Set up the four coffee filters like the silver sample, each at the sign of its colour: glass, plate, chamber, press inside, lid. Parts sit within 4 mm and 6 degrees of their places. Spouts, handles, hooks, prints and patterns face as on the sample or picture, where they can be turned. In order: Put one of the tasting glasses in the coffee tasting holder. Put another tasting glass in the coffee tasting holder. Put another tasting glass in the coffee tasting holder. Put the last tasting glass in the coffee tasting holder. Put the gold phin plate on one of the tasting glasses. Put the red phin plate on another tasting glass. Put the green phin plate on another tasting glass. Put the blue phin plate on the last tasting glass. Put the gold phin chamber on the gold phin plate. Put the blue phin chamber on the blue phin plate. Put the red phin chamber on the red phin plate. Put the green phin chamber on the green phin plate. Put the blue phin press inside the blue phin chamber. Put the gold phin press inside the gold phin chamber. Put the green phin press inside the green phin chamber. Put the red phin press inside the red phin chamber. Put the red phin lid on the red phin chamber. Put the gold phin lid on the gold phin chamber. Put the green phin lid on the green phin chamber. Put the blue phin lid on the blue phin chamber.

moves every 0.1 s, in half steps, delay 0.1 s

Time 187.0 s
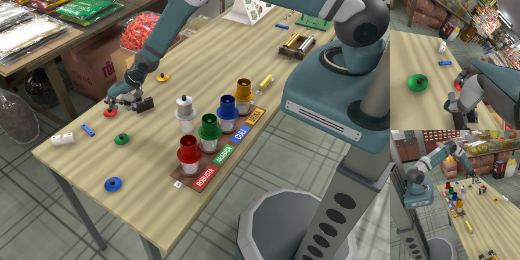C546 R426678450498600501402498522019t517523607i517570607m506543574e515562434

R425542573501508503500
R430542566501506503500
R448536549501506503500
R467528531
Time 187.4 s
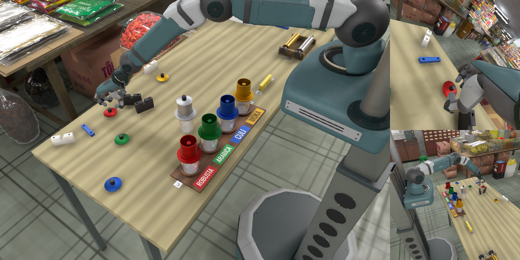C546 R412686463498600501404497527019t517523607i517570607m506543574e513585439

R483514515
R494506506
R499500502500500500500
hold
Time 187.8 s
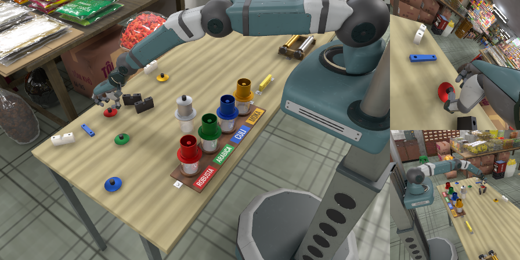C546 R410688465497600501404497527019t517523607i517570607m506543574e513591440

hold
R500514500t500505499i500495500
R500524500
R501524498i501495500
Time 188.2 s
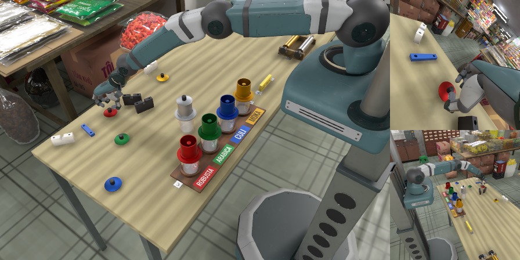C546 R410691465497600501404497527014t517526606i517567608m506543574e513594439

R500514500i501495500
Ri501495500
Rt500502500i500495500
Rt500503500i500495500
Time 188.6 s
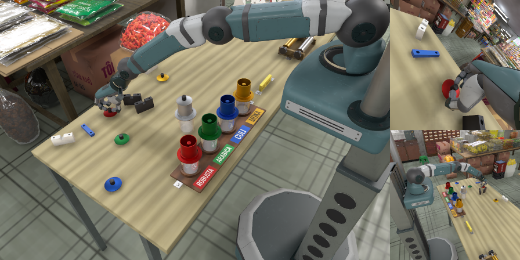C546 R410692465497600501404497527009t517529606i518561608m506543574e514596439

Rt500504500i500495500
Rt501504500i501495500
Rt501501501i500499500
Rt501501499i501498498m500500499
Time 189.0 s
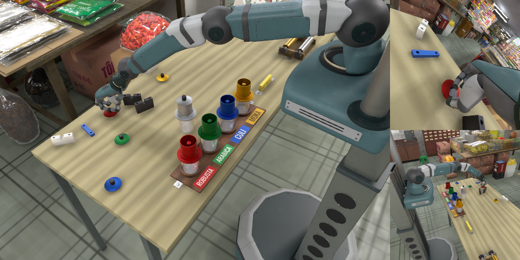C546 R410692465497600501404497527004t517532607i518558608m506543574e514596439

Rt500502499i500497498m500500497
R501496498t500502498
R510478492t500503499i500496499m500500497
R523458479500498500500m500500497
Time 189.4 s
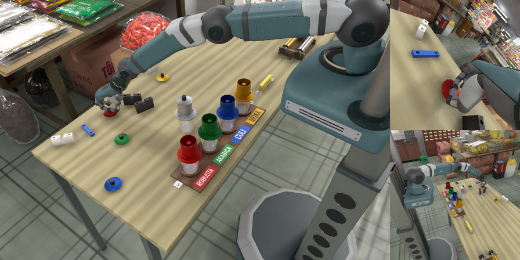C546 R410691464497600501404497527003t518532606i518558608m507544571e513593439

R545446458500496500500m500500497
R566444441500494500500m500500497
R578448430500492500500
R582454425501490498500m500500497
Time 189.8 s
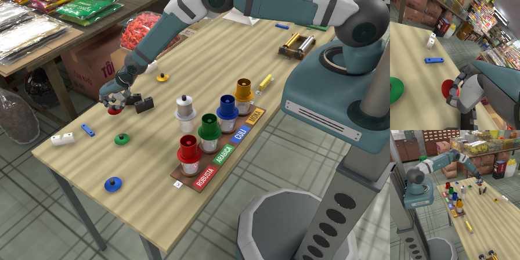C546 R422680454496600501403496523003t518533606i518558609m507544568e515567436

R584460421499490497500
R584462421499490497500
R584464421499490497500i501495497m500501498
R582464420499488497500
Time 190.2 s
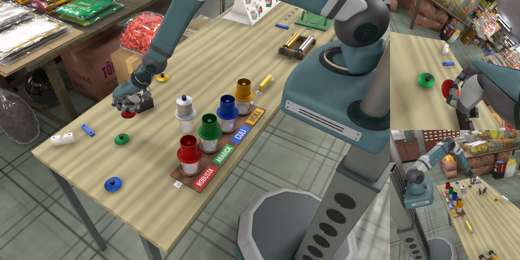C546 R439672439496600501401496516003t518533606i518558608m507544565e520548429

R582462420498488499500
R582460420498488499500
R581458422498486499500
R581454422499484497500
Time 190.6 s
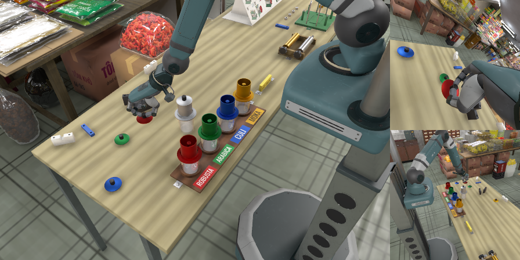C546 R456664423496600500400496507003t518533606i518558608m507545564e528534421

R578452422499484497500
R578450422498484499500
R578450422500484500500
R580454423498482499500
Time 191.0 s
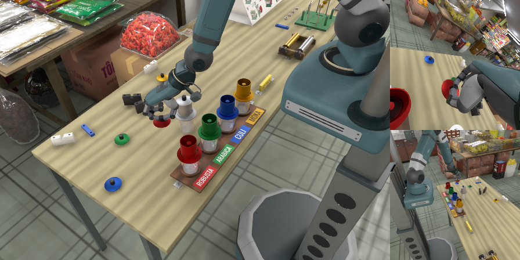C546 R473653408496600500400496496003t518533606i518558608m507545564e540521414

R578470422499480497500
R573488426499480497500
R551512445498486499500
R529526467498492499500
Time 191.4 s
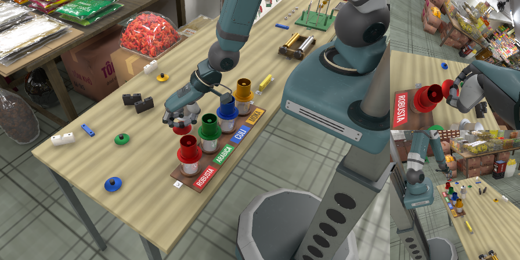C546 R487650395496600500401496484003t518533606i518558608m507545564e548516409

R513522484
hold
hold
R499500497
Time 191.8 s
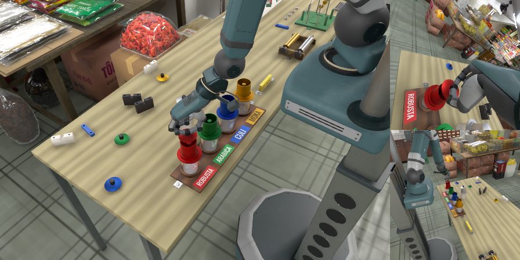C546 R489653393497600499402497483003t518533606i518558608m507545564e546517407

R498502499
R500506500
R500512500
R500518500
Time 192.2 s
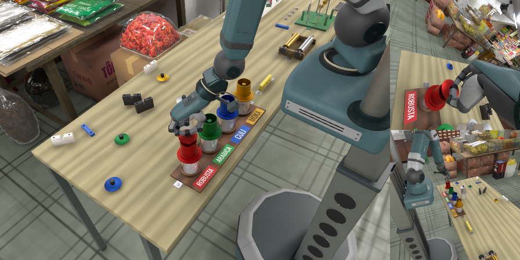C546 R489654393497600499402497483003t518533606i518558608m507545564e544518407

R500520500
R500518500
R500512500
R500508500
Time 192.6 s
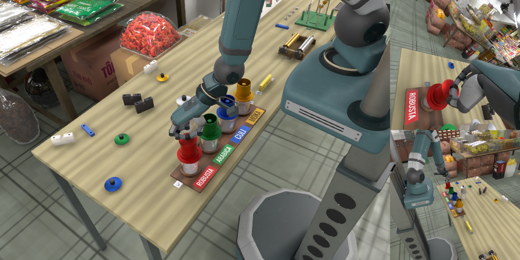C546 R489658393497600499402497482003t518533606i518558608m507545564e541521407

hold
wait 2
Rt499501499i500498499
Rt499500500i500499500
Rt500498500i500502500
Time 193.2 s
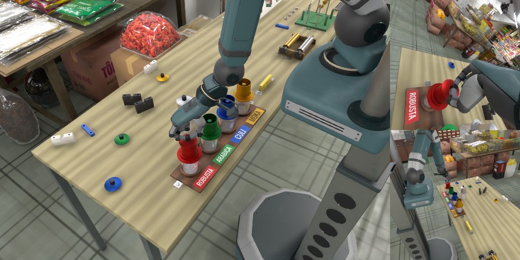C546 R488658393497600499402497482003t517533606i518558608m507545564e541521406

Rt500495502i499504500
R500498500t499489500i498512499m500499503
R500492500i499512499m500499506
R502480501t500495499i499508500m500499507
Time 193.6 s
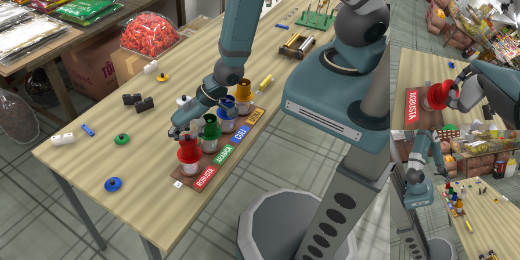C546 R488658393497600499402497482015t517525607i517566608m507544566e541521407

R501470503i500502500m500500506
R492466512500502500500m500500504
R481468528500506500500t500501500m500500503
R464482558500514500500
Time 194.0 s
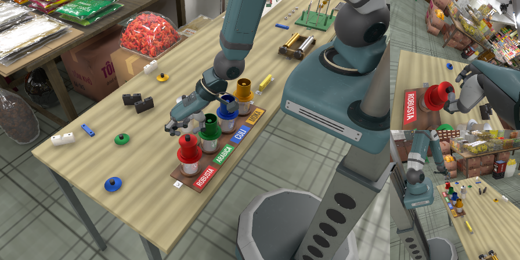C546 R487652395497600500401497484019t517523607i517571608m507543573e546517409

R450496582500522500500
R442506598500526500500
R442512605500526500500
R446516610502524501500
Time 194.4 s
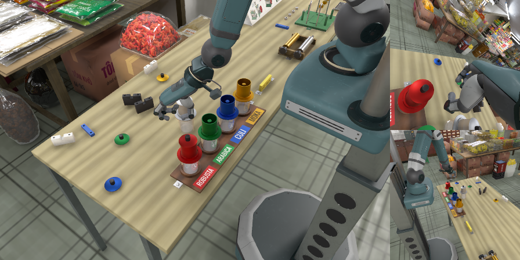C546 R477651411497600500400497499019t517523607i517571608m507543574e542519417

R451518614502524501500
R455520614502524501500
R458520614500524500500
R463522617502522501500
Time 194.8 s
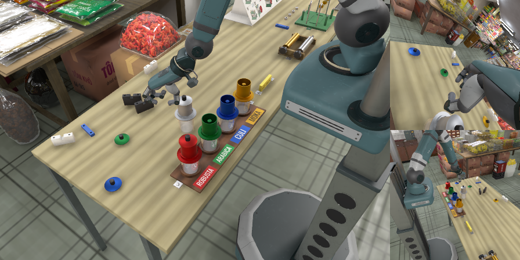C546 R467655433497600500401497516019t517523607i517571608m507543574e536525427

R467524618502522501500
R472526618502520501500
R473526619502520501500
R479528618500520500500
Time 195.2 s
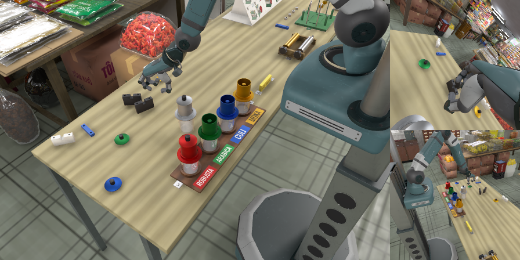C546 R460660456497600501405497530018t517523607i517571608m507543574e532533438

R484530617500520500500
R489532618502518501500
R491532619502518501500
R494536616502518501500
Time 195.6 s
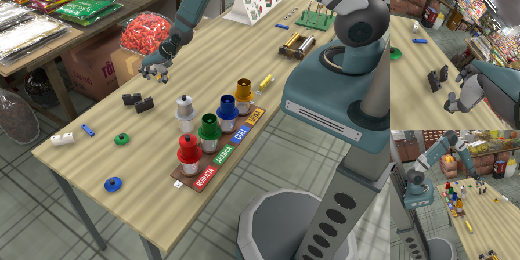C546 R456667479498600501410497543018t517523607i517571608m507543574e530543449

R498538614502518501500
R503542615502518501500
R507546613502516501500
R509554605502516501500
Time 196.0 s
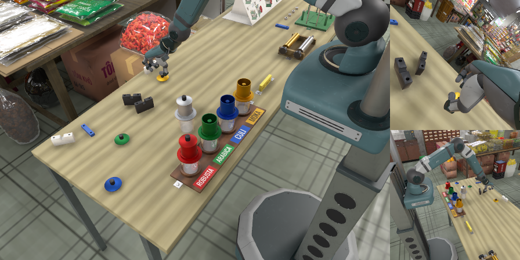C546 R456675502498600502416497554018t517523607i517571608m507543574e529556461

R509558590500514500500
R507552562
R506542535502504501500
R503524514
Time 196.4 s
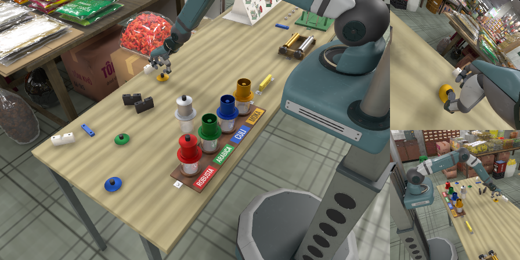C546 R457686518498600501421498561018t517523607i517571608m507543574e529568467

hold
hold
hold
R503512499t500504500i500495500
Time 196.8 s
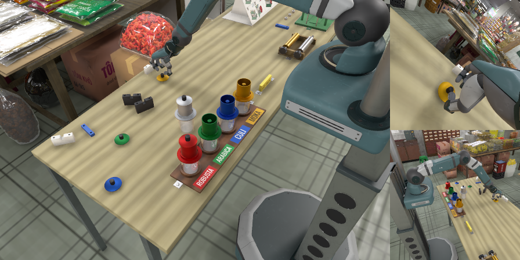C546 R457688519498600502421497561018t517523607i517571608m507543574e529570468

R503524499
R500526500i501495500
R498514499t501503500i501495500
R500504500i501495500
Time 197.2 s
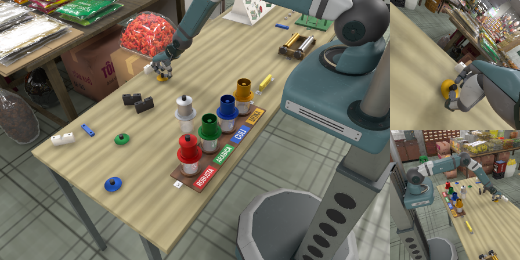C546 R457692519498600502421497561011t517528607i518565608m507543574e529573468

Rt500498500i500495500
Rt499496500i500495500
Ri500495500
Rt500498500i501495500
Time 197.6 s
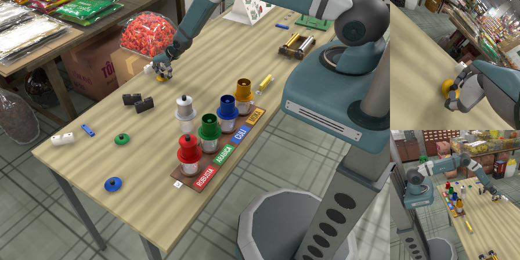C546 R457692519498600502421497561011t517525607i518559608m507543574e529573468

R500500500i501495500
Ri501495500
Rt500501499i500499499
Rt500504499i500498498m500500499
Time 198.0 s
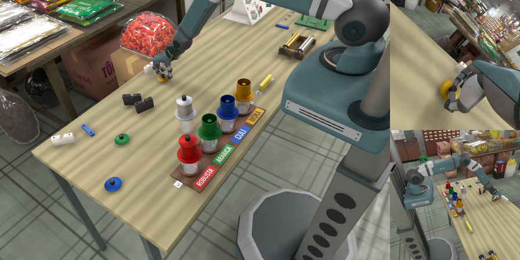C546 R457692519498600502421497561008t517525607i519553608m507543574e529573468

R501498498t500505499i500497498m500500497
R509480494
R523464484m500500497
R548462467500502500500i501496498m500500497
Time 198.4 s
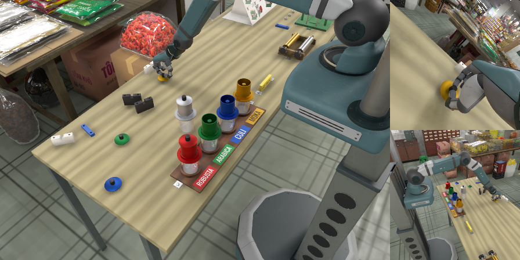C546 R459689518497600502421496561005t517528606i519554608m507543571e530568468

R574474451t500502499m500500497
R589490439m500500497
R594502435
R594502435498502499500m500500497
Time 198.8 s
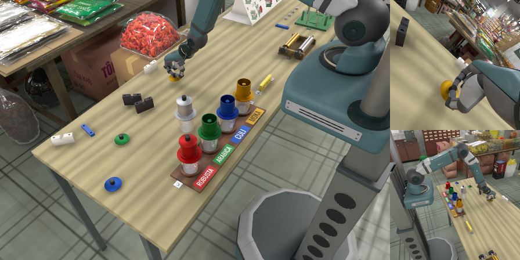C546 R476686506497600503422496562005t517529607i519554608m507544568e533555466

R593492437
R589472439498502499500
R581452443m500501499
R575434449498502499500
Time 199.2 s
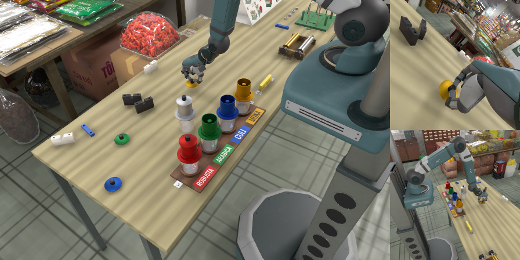C546 R494680494497600502423496563005t517529607i519554608m507544565e538543463

R566422455
R560412461
R556410463498502499500
R556416463
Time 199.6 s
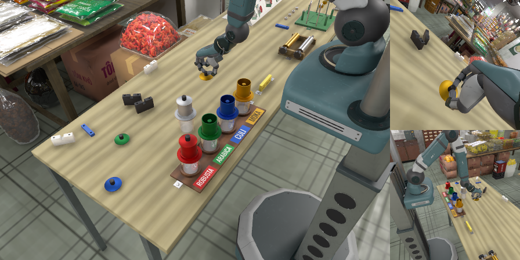C546 R507663485497600502423496564005t517529607i519554608m507544565e549526455

R554426462
R545448468500500500500
R534472477
R519490489
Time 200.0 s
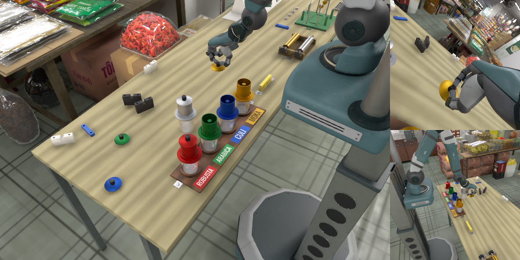C546 R517652478497600503424496565005t517529607i519554608m507544565e559515447

R507496497498500499500t500500499i500497498
Ri500497499m500500501
Rm500500502
B499500500
